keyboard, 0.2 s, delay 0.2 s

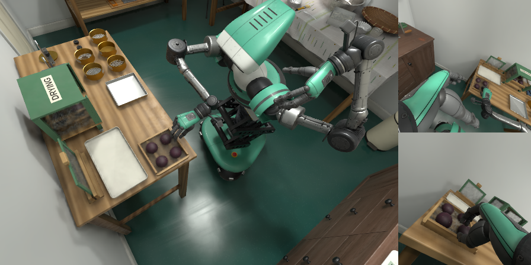R -32 836 462, -43 86 -27, -71 -51 -48, 22, tips 15 28 125, 24 65 125, 7 65 125, -10 41 65, -22 39 59. L 296 459 451, -67 63 39, 30 -24 92, 96, tips 15 12 123, 21 -106 124, 4 -106 125, -13 -107 122, -28 -104 102. Base. Camera 891, 7 86 50, 100 -8 0

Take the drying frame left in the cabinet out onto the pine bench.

R> a35 r11 w24 x1 ring 0 -1 0
